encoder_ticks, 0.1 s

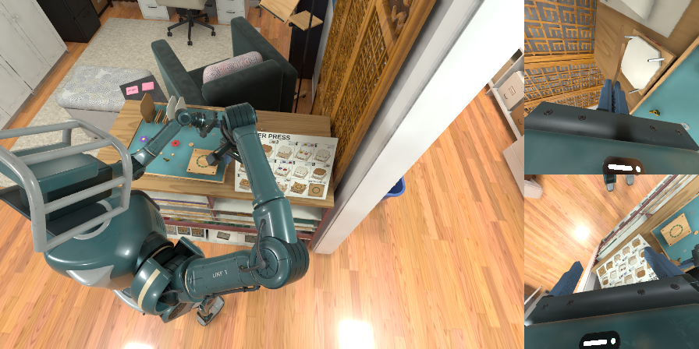R joints 147 41 -114 102 -47 98 -125, 373 -187 1321, 0 0 -100, 0 100 0, 110. L joints 35 16 -13 80 53 -58 46, 657 151 1028, 67 -56 -49, -25 45 -86, 3. Torso joints 498. Base. Camera 77 -457 1952, 43 30 -85, 59 -81 1
3718,2518,751,3211,1512,3165,625,110,2441,2231,1902,2964,2647,1384,2576,3,498,0,0,2048

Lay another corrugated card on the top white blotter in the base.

3718,2518,752,3211,1512,3165,625,110,2465,2180,1919,2808,2740,1497,2424,0,498,0,0,2048
